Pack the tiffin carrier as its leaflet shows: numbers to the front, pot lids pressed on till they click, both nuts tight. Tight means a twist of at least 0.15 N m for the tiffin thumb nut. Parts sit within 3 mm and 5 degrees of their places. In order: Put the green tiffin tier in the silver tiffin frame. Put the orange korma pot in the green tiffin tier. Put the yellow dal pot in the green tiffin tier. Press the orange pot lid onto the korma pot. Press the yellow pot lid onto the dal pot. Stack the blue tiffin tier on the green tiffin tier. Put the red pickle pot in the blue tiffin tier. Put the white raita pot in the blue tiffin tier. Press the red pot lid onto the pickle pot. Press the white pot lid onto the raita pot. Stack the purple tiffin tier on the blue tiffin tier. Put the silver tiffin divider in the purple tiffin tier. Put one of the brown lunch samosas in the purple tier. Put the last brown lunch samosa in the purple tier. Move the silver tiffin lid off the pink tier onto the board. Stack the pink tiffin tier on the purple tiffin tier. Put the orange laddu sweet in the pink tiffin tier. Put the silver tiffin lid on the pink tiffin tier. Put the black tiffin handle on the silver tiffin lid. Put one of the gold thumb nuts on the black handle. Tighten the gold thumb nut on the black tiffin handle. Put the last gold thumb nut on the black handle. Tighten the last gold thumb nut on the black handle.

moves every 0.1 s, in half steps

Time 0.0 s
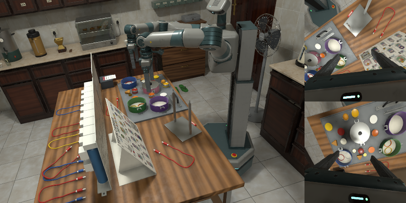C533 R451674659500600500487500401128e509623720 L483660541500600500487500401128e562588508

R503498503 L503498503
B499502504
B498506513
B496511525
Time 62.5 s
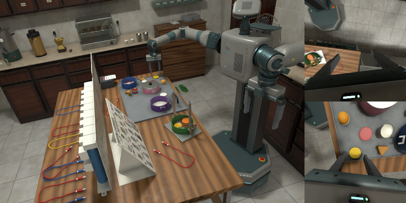C533 R485722709500600500400500500066e558649754 L600660441500600500550500413128e682588462

R503558497
R503552500
R503534500
hold
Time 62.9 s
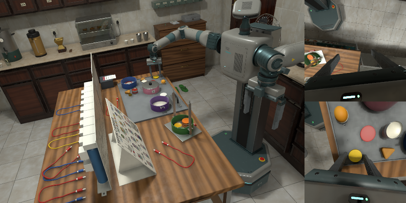C533 R486730709500600500400500500066e557648753 L600660441500600500550500413128e682588462

hold
R503500500
hold
hold
R503498500500500500460
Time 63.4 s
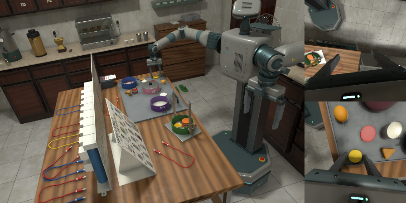C533 R486731709500600500400500500066e557648753 L600660441500600500550500413128e682588462

R503498500500500500460
R503498500500500500460
R503498500500500500490
R503488494500502500490
R506472483500502500490
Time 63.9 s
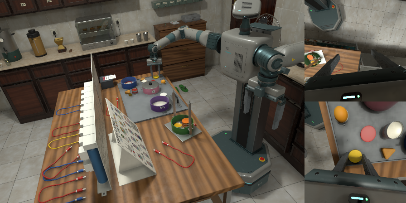C533 R486730709500600500400500500053e557648753 L600660441500600500550500413128e682588462

R513454458500506500500
R524442429500512500500
R530434403500516500500
R537430387500520500500
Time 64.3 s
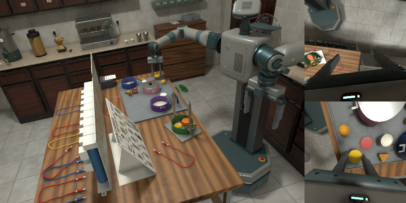C533 R489721698500600500400500507053e555647753 L600660441500600500550500413128e682588462

R538430380500520500500
R541430377500520500500
R540430375499520499500
R540428375499522499500
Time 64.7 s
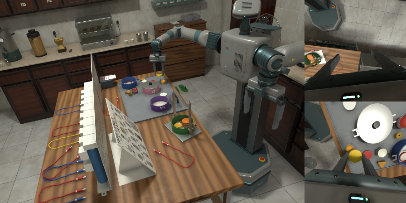C533 R495710678499600500402499518053e546644748 L600660441500600500550500413128e682588462

R541428374499522499500
R543428376499522499500e415458435 Le499500501
R541432374499520499500
R541436374500522500500
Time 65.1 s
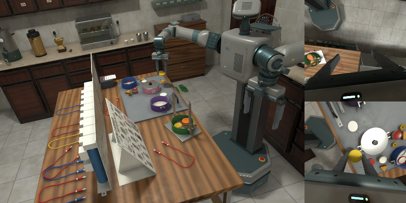C533 R501699657500600500405500530053e533638738 L600660441500600500550500413128e682588462

R541450371500522500500
R544468366500522500500
R546484362499524499500e409450382
R548494360499524499500e414450375
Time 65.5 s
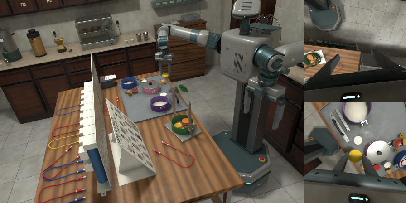C533 R508694636500600501409499542053e518630722 L600660441500600500550500413128e682588463

R546498362499524499500e420454367
R545498360497524500500e429454362
R545498360497524500500
R546498359497524500500
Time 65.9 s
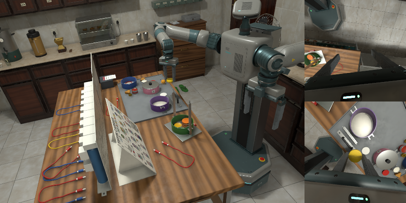C533 R514694616500600501415499552053e506622700 L600660441500600500550500413128e682588463

R546498359497524500500
R548500360499524499500e462472339
R545500360499524499500e472474340
R545500360497524500500
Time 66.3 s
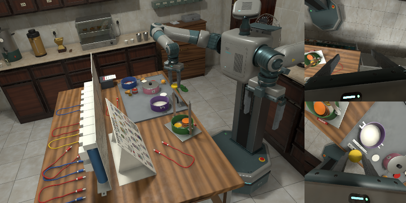C533 R522694591500600501424500565053e499617674 L600660441500600500550500413128e682588463

R545498360499524501500
R546500362499524501500
R546500362499524501500
R546504362497524500500e517492351
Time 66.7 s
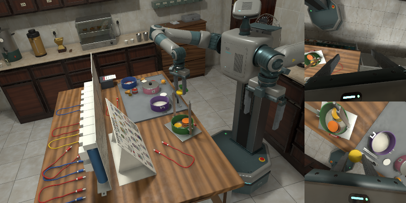C533 R528694571500600501432499573053e499615649 L600660441500600500550500413128e682588463

R545506360497524500500
R543506361497524500500
R540508361499522501500
R535508361499522501500
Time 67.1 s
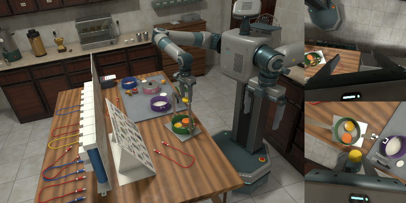C533 R536696545500600501443499582053e503614625 L600660441500600500550500413128e682588463

R503508371499518501500
R457508389497512500500
R414510408
R388516424496504501500
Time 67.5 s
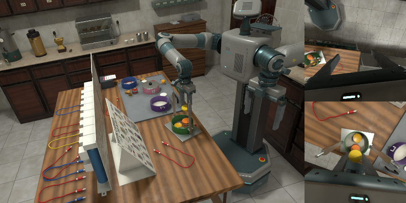C533 R532697528501600501449499586053e509618609 L600660441500600500550500413128e682588463

R397538443
R428568463
R460582483
R482574495
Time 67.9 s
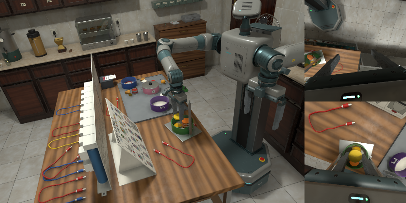C533 R519708520501600500450500587053e509626604 L600660441500600500550500413128e683588463

R493552504
R497528506
hold
hold
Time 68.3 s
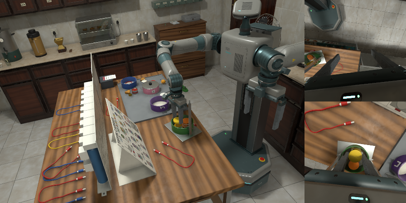C533 R518713520500600500450500586053e509630604 L600660441500600500550500413128e683588463

hold
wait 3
R500498506
hold
hold
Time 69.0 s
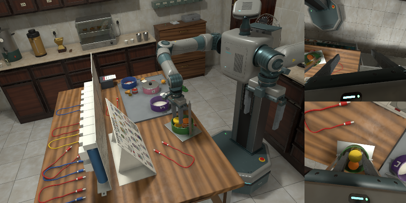C533 R518713520500600500450500586053e509630604 L600660441500600500550500413128e683588463

R501498504
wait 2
R501510504
R500524503500498500500
R500538503
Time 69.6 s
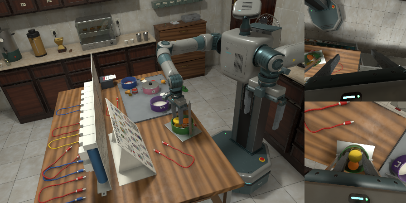C533 R518714521500600500450500586053e509631604 L600660441500600500550500413128e683588463

R501544501
R501542501
R503532503
R501520504
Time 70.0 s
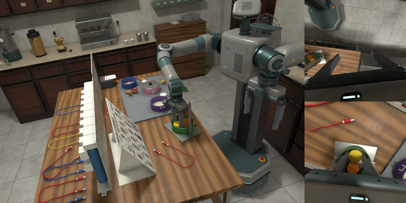C533 R518721520500600500449500586053e509635603 L600660441500600500550500413128e683588463

hold
hold
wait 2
R500510503
R500516503e505506490
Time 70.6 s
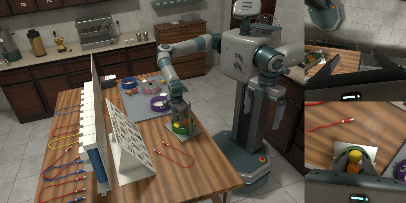C533 R518722520500600500449500586053e508635603 L600660441500600500550500413128e682588463

R500524503
R500528503
R500530503
R500526503
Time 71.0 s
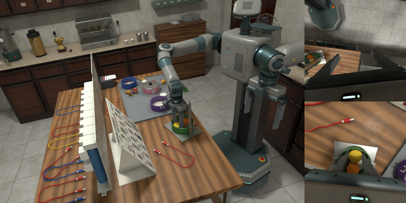C533 R518722520500600500449500586053e509635603 L600660441500600500550500413128e682588463

R500520503
R501512504
R501506504
R501500504
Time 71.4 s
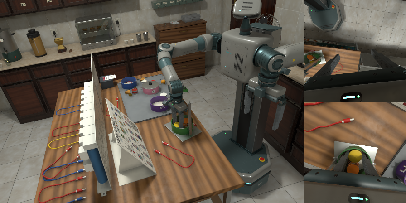C533 R518722520500600500449500586053e509635603 L600660441500600500550500413128e682588463

hold
hold
hold
R500500503500500500510
R500500503500500500507
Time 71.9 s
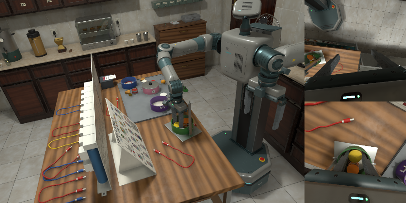C533 R518722520500600500449500586053e509635603 L600660441500600500550500413128e682588463

hold
hold
R501480504
R500452503
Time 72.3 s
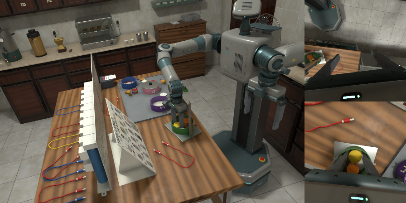C533 R518722520500600500449500586060e509634603 L600660441500600500550500413128e683588463

R487424495
R466408487
R441416501
R419446537500498500500
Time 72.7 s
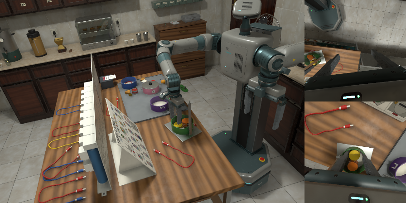C533 R513710519500600500449500586060e509628604 L600660441500600500550500413128e683588463

R408472577500496500500
R408490610500494500500
R415496626500494500500
R420498632500494500500
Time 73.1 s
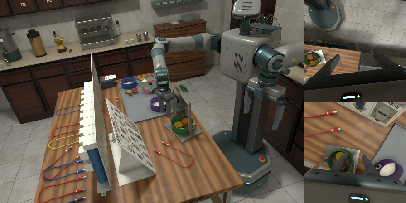C533 R499707533500600500447500585060e503627618 L600660441500600500550500413128e682588463

R423498632500494500500
R424498633500494500500
R424498633501494499500e477502614
R423498634501494499500e483502611
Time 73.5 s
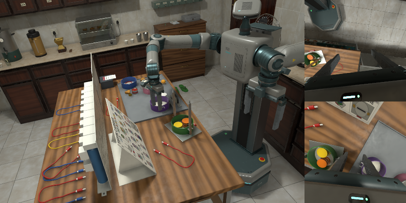C533 R486706554500600499444500583060e497627638 L600660441500600500550500413128e683588463

R423498634501494499500e489500609
R424498636501494501500
R427500636501494501500
R430500636500492500500
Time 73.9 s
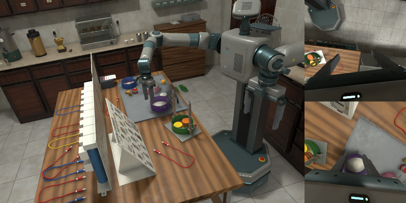C533 R474706575500600500441500581060e496627657 L600660441500600500550500413128e683588463

R431498638
R436498639500494500500
R441498642500494500500
R445498644501494501500e519508600
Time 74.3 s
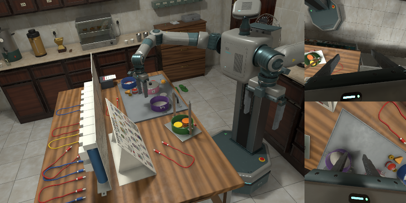C533 R464706594500600499438501579060e497629675 L600660441500600500550500413128e683588463

R449498645501494501500e522504594
R452498648501494501500
R455500648500494500500
R455500648500494500500
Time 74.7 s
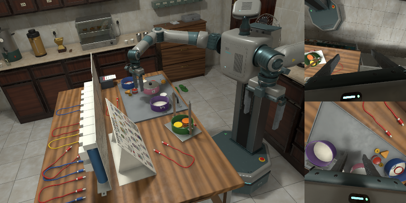C533 R455706620500600500435500576060e501630691 L600660441500600500550500413128e683588463

R456500647501494499500
R456498647503494500500
R458498646501494501500
R459500647501494501500e529510560
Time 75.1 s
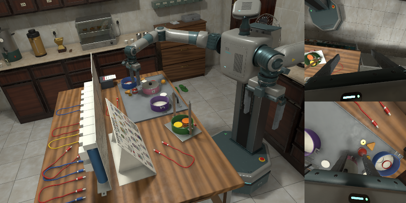C533 R447706643500600500433500574060e506632704 L600660441500600500550500413128e683588463

R458502643500494500500e529506552
R460506636500494500500
R468512612500494500500
R477518581
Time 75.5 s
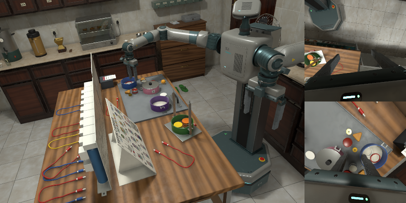C533 R441707663500600499431501572060e511634713 L600660441500600500550500413128e682588463

R487518550
R495512527
hold
hold
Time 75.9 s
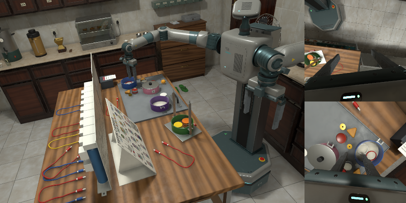C533 R439710671501600499430501571060e512635714 L600660441500600500550500413128e682588463

hold
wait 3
R503498497
hold
hold
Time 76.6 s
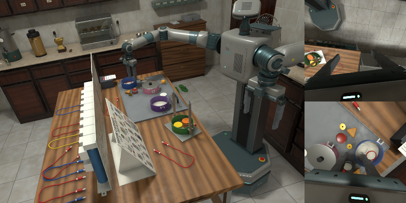C533 R439710671500600500430500571060e512635714 L600660441500600500550500413128e682588463

hold
hold
R501516499500500500460
R503536497500500500460
R504554499500500500464
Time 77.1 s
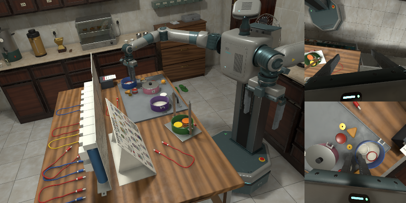C533 R439713671500600500430500571020e512636714 L600660441500600500550500413128e682588463

R503562500
R503556500
R501544501
R501526501
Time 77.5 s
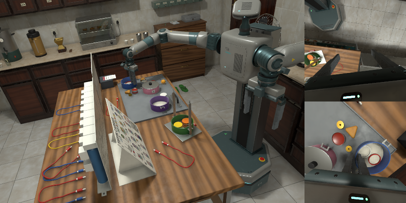C533 R439722671501600500430501571019e511639713 L600660441500600500550500413128e682588463

hold
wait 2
R503498500
hold
R503498500501500501481
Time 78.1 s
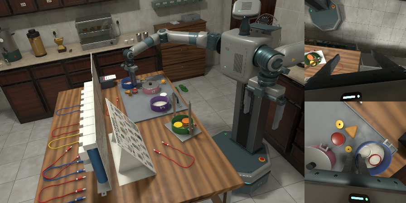C533 R439724671500600500430500571019e511640713 L600660441500600500550500413128e682588463

hold
hold
R503498500500500500500
R504486496
R508468488500504500500
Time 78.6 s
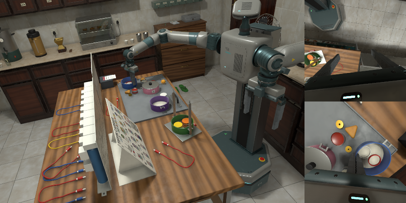C533 R439723671500600500430500571002e511640713 L600660441500600500550500413128e682588463

R517446465500508500500
R531432439500514500500e495470488
R543424414500518500500e491464481
R550420399500522500500
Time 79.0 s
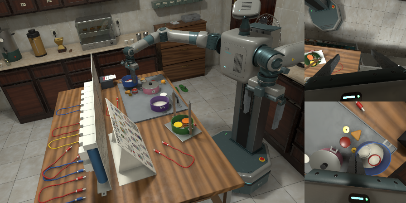C533 R442714663500600500434500575002e511636713 L600660441500600500550500413128e682588463

R553420393500524500500
R555418392500526500500
R556418390500526500500
R556418390500526500500
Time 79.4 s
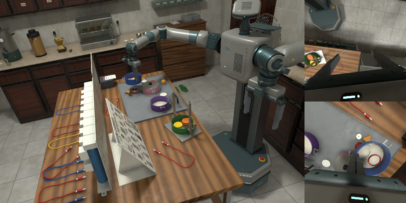C533 R451702645500600500446500584002e509631708 L600660441500600500550500413128e682588463

R558420389500526500500e477452440
R556418390500526500500
R555418389500524500500
R556418390500524500500
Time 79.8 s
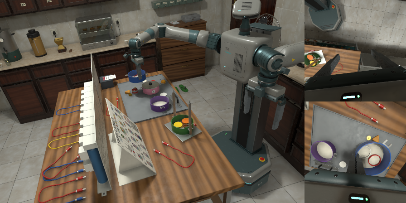C533 R459689627500600500458500591002e506623699 L600660441500600500550500413128e682588463

R556420390500524500500
R556420390500526500500
R556418390500526500500
R556420390500526500500e491440408
